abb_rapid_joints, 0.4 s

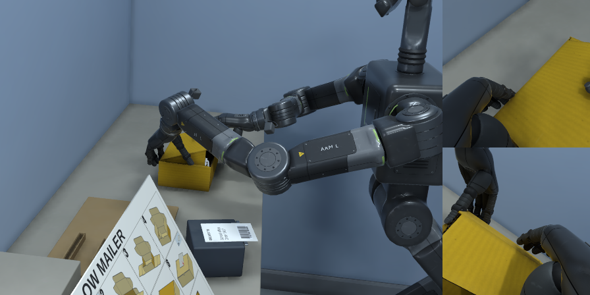R joints 55 44 -71 130 -3 -88 78, 488 -146 914, 50 -3 -87, 87 -6 50, 96, tips 13 -17 121, 21 106 124, 4 106 125, -12 107 122, -28 104 102. L joints 71 4 -51 57 64 -74 19, 591 -58 896, -35 -27 -90, -86 48 19, 96, tips 14 9 124, 21 -103 125, 4 -102 125, -13 -103 122, -27 -100 104. Torso joints 262. Base. Camera 404 1346 1502, 4 -93 -37, -99 -7 8
T_ROB_R: MoveAbsJ [54.8,44.2,-70.7,130.4,-2.8,-87.7,78.1], vmax, fine, tool0;
T_ROB_R: g_MoveTo 96.0;
T_ROB_R: Set_thumb [13.3,-17.1,121.0];
T_ROB_R: Set_index [21.0,106.0,123.9];
T_ROB_R: Set_middle [4.0,106.0,125.4];
T_ROB_R: Set_ring [-12.2,107.0,121.9];
T_ROB_R: Set_little [-28.3,104.4,102.2];
T_ROB_L: MoveAbsJ [70.5,4.3,-50.9,56.7,64.1,-73.8,19.2], vmax, fine, tool0;
T_ROB_L: g_MoveTo 96.0;
T_ROB_L: Set_thumb [14.2,8.6,124.0];
T_ROB_L: Set_index [20.7,-102.5,125.3];
T_ROB_L: Set_middle [3.5,-102.2,125.4];
T_ROB_L: Set_ring [-12.7,-102.5,121.8];
T_ROB_L: Set_little [-27.4,-100.4,104.4];
Set_torso [261.9];
Set_base [0.0,0.0,0.0];

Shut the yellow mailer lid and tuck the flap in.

T_ROB_R: MoveAbsJ [60.6,40.9,-67.3,124.5,7.1,-90.6,75.2], vmax, fine, tool0;
T_ROB_R: g_MoveTo 92.2;
T_ROB_R: Set_thumb [15.4,-6.0,125.1];
T_ROB_R: Set_index [21.0,99.7,125.6];
T_ROB_R: Set_middle [4.1,103.0,125.3];
T_ROB_R: Set_ring [-12.2,103.6,121.9];
T_ROB_R: Set_little [-28.2,101.9,103.7];
T_ROB_L: MoveAbsJ [69.5,4.5,-51.1,57.4,63.6,-72.7,19.1], vmax, fine, tool0;
T_ROB_L: g_MoveTo 81.8;
T_ROB_L: Set_thumb [12.3,1.1,125.8];
T_ROB_L: Set_index [20.8,-103.4,125.3];
T_ROB_L: Set_middle [3.6,-102.4,125.4];
T_ROB_L: Set_ring [-12.7,-100.6,121.8];
T_ROB_L: Set_little [-27.6,-100.7,104.7];
Set_torso [262.8];
Set_base [-0.1,-0.2,0.0];
